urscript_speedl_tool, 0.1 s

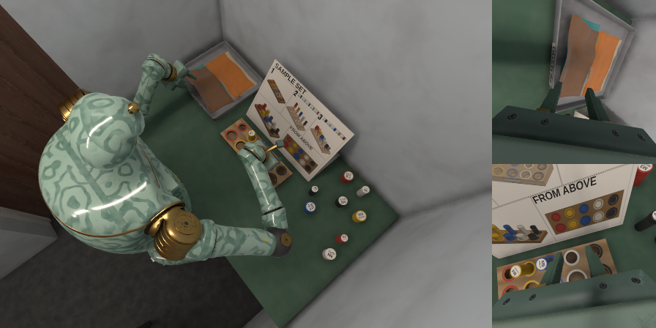R 104 1050 415, 46 82 33, 59 0 -81, 42. L -253 1025 745, 41 85 31, 69 -52 50, 45. Base. Camera 1164, -1 94 34, 100 1 0

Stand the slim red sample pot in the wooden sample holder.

speedl(in_tool([0.007, 0.133, 0.010, -0.07, 0.01, 0.12]), a=5) # right
rq_move(152) # right
speedl(in_tool([0.000, 0.000, 0.000, 0.00, 0.00, 0.00]), a=5) # left
rq_move(151) # left
set_base([0.000, 0.000, 0.00])
